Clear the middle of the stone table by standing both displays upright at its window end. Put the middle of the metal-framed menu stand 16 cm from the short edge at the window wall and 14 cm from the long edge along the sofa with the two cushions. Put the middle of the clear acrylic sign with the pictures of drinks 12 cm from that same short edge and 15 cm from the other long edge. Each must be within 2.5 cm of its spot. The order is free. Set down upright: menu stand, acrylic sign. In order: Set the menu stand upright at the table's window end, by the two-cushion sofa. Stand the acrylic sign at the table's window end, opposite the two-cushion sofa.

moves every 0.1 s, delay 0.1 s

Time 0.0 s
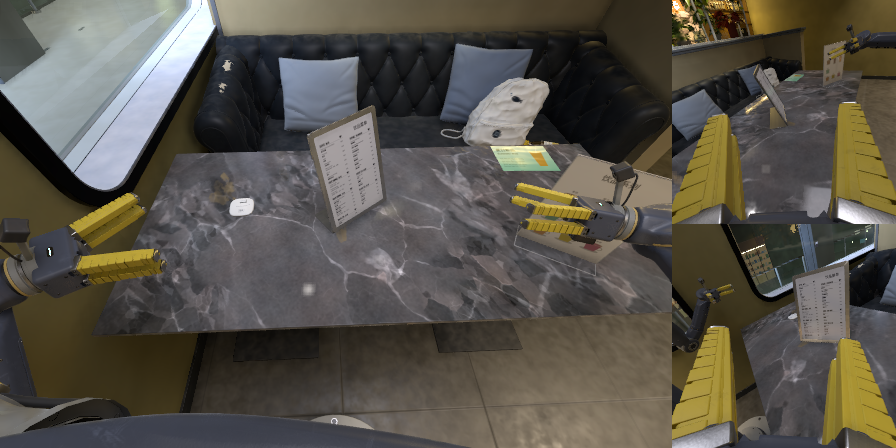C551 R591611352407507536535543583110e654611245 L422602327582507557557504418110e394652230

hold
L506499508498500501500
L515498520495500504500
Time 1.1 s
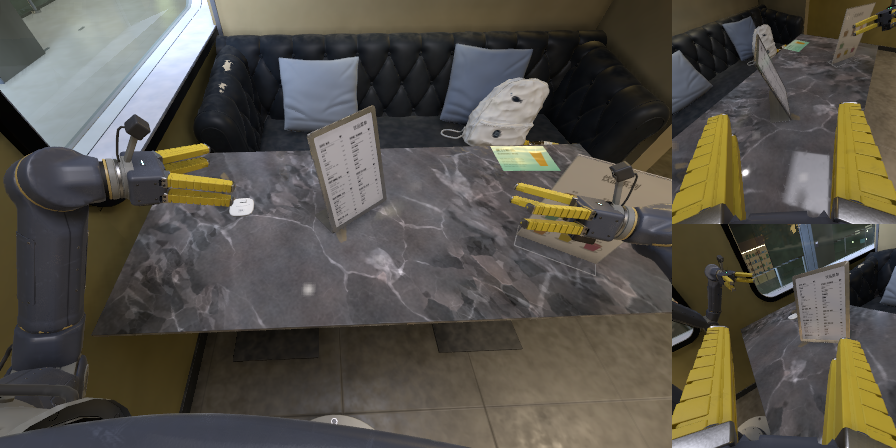C551 R591611352407507535535543583110e654611246 L449598364575541551558494419110e382637280

L532495545489499509500e507466566
L532494546489499509484e513464564
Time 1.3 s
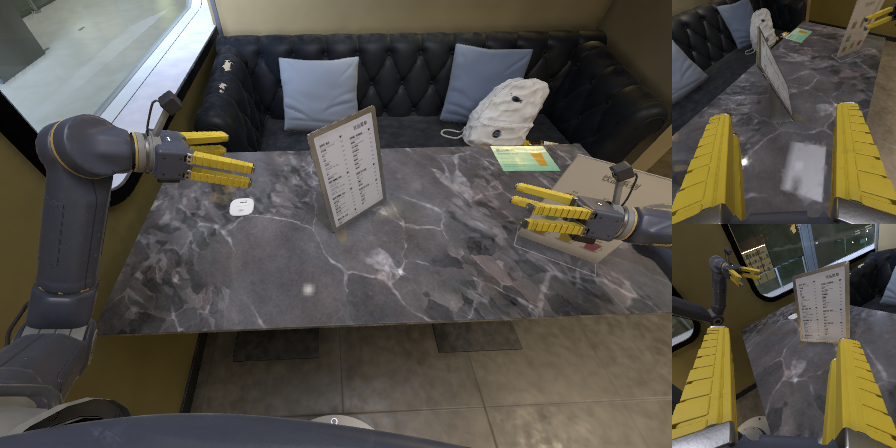C551 R591611352407507535535543583110e654611245 L454597371573548548558492419103e382634287

L533494546490499509500e519463562
L533494545490499509494e524462558
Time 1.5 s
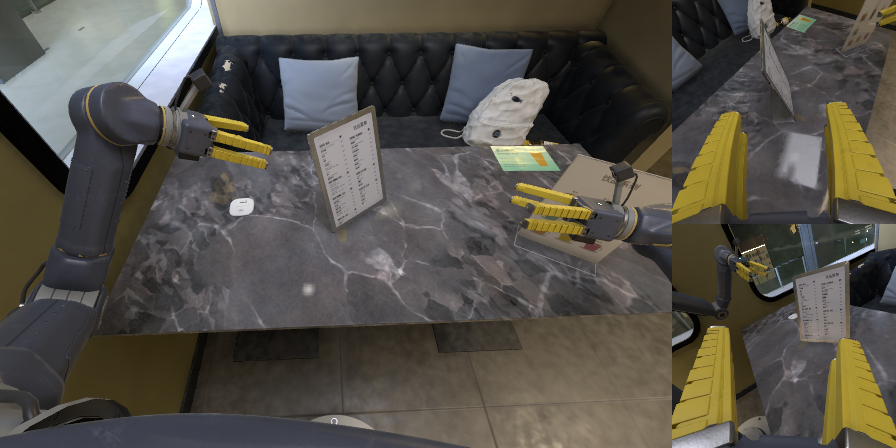C551 R591611352407507535535543583110e654611245 L462596383569558543560489421092e387622307

L533495545490499509500e528461554
L533495545490499509494e526455550
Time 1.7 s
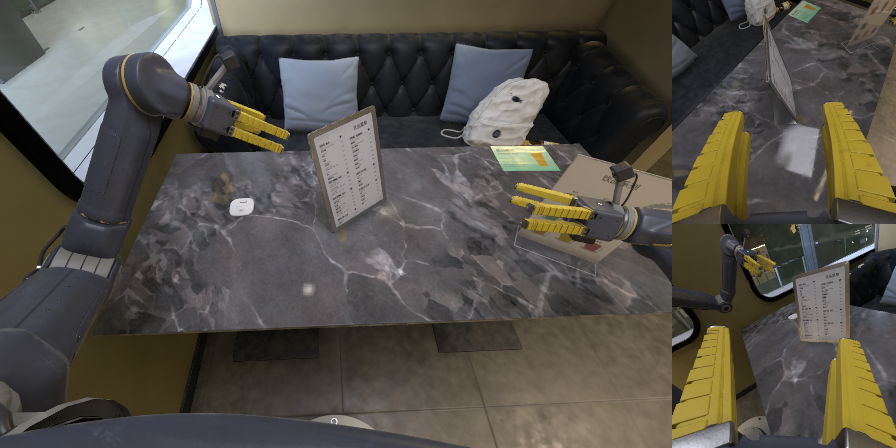C551 R591611352407507535535543583110e654611245 L469594393565566539561486422086e392614319

L534496545490499509500e528452547
L534497544490499509494e530449543
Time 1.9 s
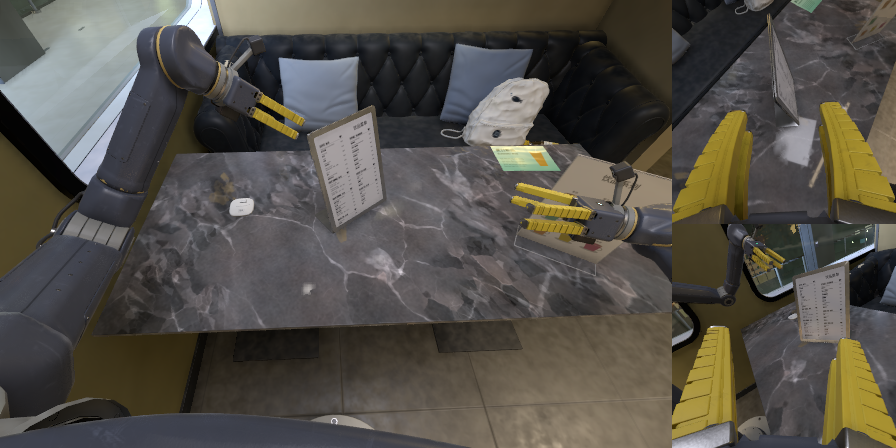C551 R591611352407507535535543583110e654611246 L476594402560573534562484423081e398604329

L535499543490499508500e535451539
L533501541491499508495
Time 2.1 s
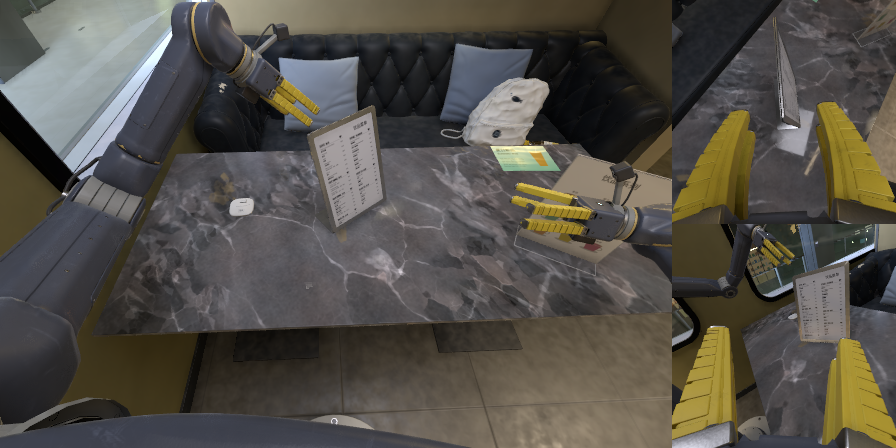C551 R591611352407507535535543583110e654611245 L483594411555578528563482425075e405593338

L531505536491499507500
L529508530492499507500e540464521
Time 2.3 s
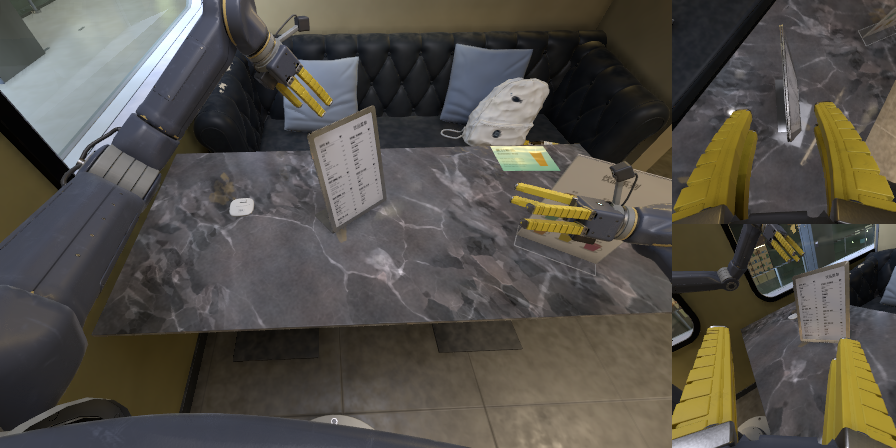C551 R591611352407507535535543583110e654611245 L490594419551583522564480426071e415585344

L524511521494499506500
L518514513496499505500
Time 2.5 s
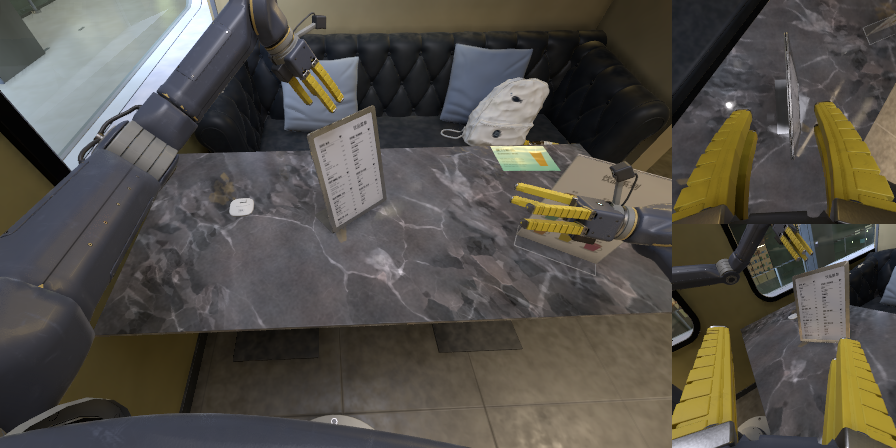C551 R591611352407507535535543583110e654611245 L495597424547586518566479427071e422578348

L512513507498499503500
hold
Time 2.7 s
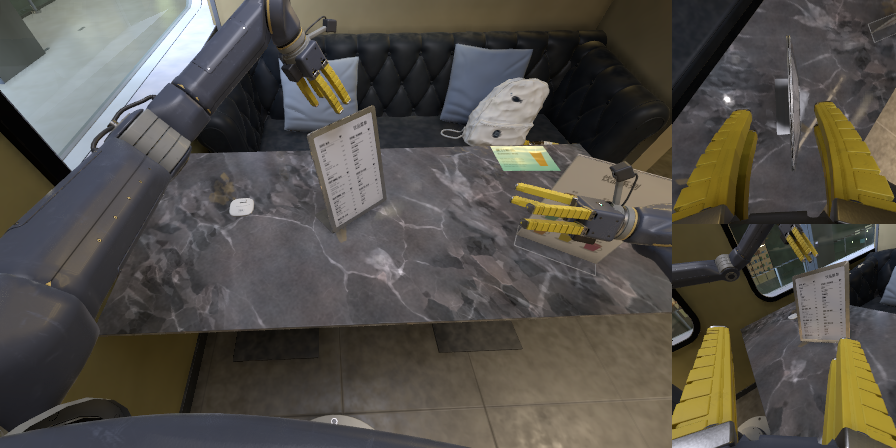C551 R591611352407507536535543583110e654611245 L498600426545588516566479428071e426577349

L501501500
L500501499500500500500
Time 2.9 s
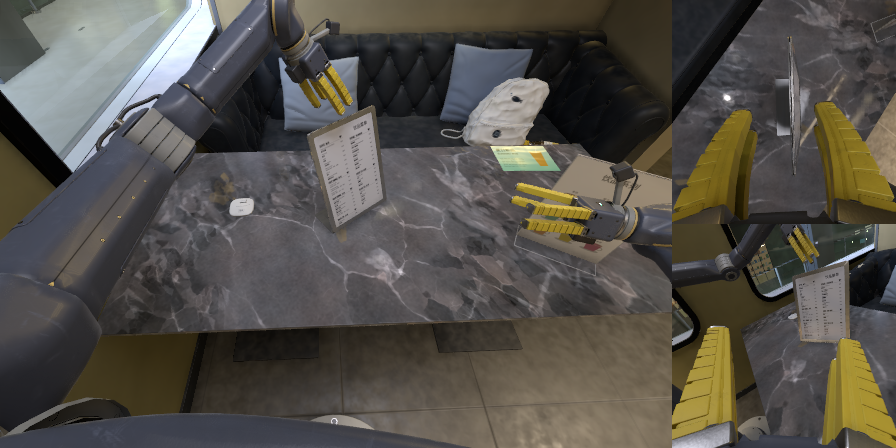C551 R591611352407507536535543583110e654611245 L498600426545588516567479428071e427577349

hold
L503507500
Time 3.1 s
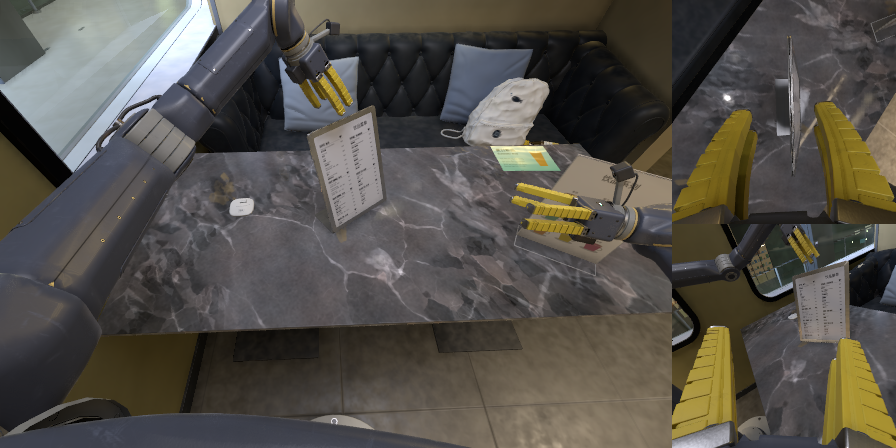C551 R591611352407507536535543583110e654611245 L498600426545588516567479428071e427577349

L508518498
L512527497
